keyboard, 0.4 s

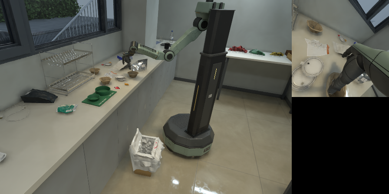R -165 601 1798, 3 99 10, -54 -7 84, 82, tips 20 -13 148, 19 125 148, 8 52 89, -14 48 80. Base. Camera 1534, 2 47 88, 100 -4 0

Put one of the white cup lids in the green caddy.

> a31 f26 s22 k8 e8 j10 x1
